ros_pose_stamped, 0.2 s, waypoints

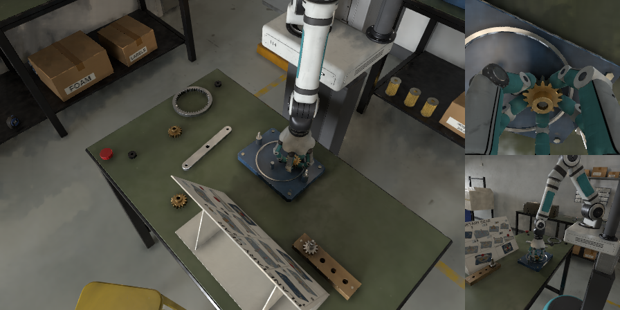R 334 220 902, 0 0 -100, 51 86 0, 38, tips 0 -27 145, 26 -8 145, 16 22 145, -16 22 145, -26 -8 145. Base. Camera 901 598 1839, -38 -45 -81, -74 67 -3
pose: {position: {x: 0.3341, y: 0.2200, z: 0.9022}, orientation: {x: 0.263, y: 0.965, z: 0.001, w: 0.000}}
gripper: {position: 0.0379}
thumb: {thumb_x: 0.0000, thumb_y: -0.0266, thumb_z: 0.1450}
index: {index_x: 0.0256, index_y: -0.0079, index_z: 0.1454}
middle: {middle_x: 0.0156, middle_y: 0.0222, middle_z: 0.1451}
ring: {ring_x: -0.0160, ring_y: 0.0219, ring_z: 0.1454}
little: {little_x: -0.0257, little_y: -0.0083, little_z: 0.1451}
base: {forward: 0.0000, left: 0.0000, turn_left: 0.000}

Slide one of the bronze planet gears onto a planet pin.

pose: {position: {x: 0.3345, y: 0.2197, z: 0.8974}, orientation: {x: 0.264, y: 0.965, z: 0.001, w: 0.001}}
gripper: {position: 0.0231}
thumb: {thumb_x: 0.0000, thumb_y: 0.0014, thumb_z: 0.1280}
index: {index_x: -0.0134, index_y: 0.0041, index_z: 0.1174}
middle: {middle_x: -0.0074, middle_y: -0.0108, middle_z: 0.1181}
ring: {ring_x: 0.0088, ring_y: -0.0114, ring_z: 0.1157}
little: {little_x: 0.0121, little_y: 0.0037, little_z: 0.1174}
base: {forward: 0.0001, left: 0.0000, turn_left: 0.000}
